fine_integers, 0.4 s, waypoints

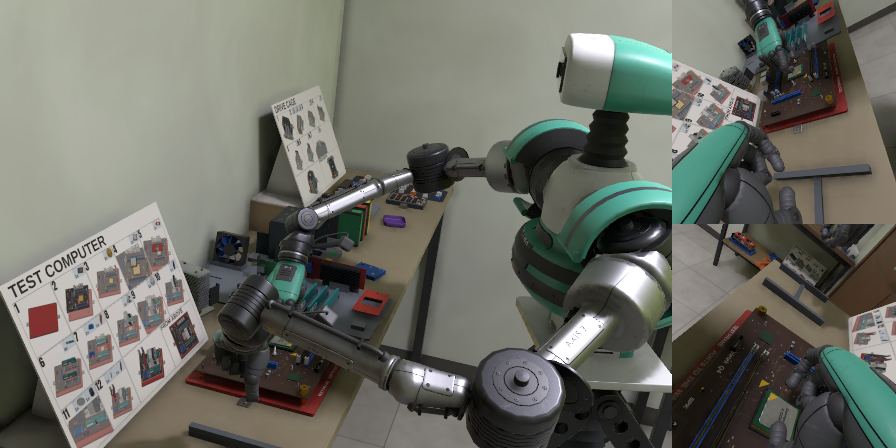R 493 -141 878, -6 5 -100, 27 96 3, 23, tips 17 21 106, 17 73 108, 7 44 73, -10 40 63, -22 40 58. L 527 194 967, -1 0 -100, -18 98 0, 8, tips 18 -30 107, 18 -64 108, 7 -44 74, -10 -41 66, -22 -39 60. Base. Camera 434 1057 1565, -1 -94 -35, -99 -3 10
49329,-14140,87780,-4112,-30443,-555,2294,1677,2051,10645,1652,7285,10755,657,4405,7315,-975,4006,6285,-2195,3965,5800,52652,19408,96652,2798,-31234,59,841,1770,-3043,10668,1780,-6384,10771,658,-4385,7441,-964,-4071,6592,-2155,-3878,5979,0,0,0

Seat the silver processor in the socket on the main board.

49122,-14091,88117,-4705,-30937,-46,2228,1747,2002,10652,1672,7233,10754,657,4416,7344,-973,4020,6586,-2118,3965,5961,52559,19394,96622,2878,-31251,64,848,1839,-3037,10605,1780,-6359,10760,656,-4401,7448,-965,-4072,6596,-2127,-3949,5941,-31,-37,4
